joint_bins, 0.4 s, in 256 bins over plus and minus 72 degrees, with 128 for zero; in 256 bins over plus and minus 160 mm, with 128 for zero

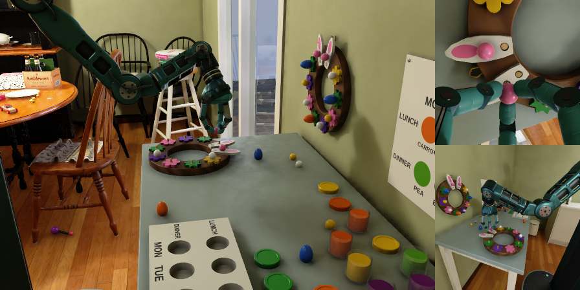R joints 2 32 82 -39 -99 -117, 558 -85 90, -1 0 -100, -23 97 0, 14, tips 0 -15 151, 14 8 151, -13 7 152. Torso joints 735. Base. Camera -44 -1158 521, 45 81 -37, 87 -50 -2

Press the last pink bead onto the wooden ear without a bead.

126 130 122 128 132 130 32 128 128 128 128 128 128 128 128 128 128 128 128 128
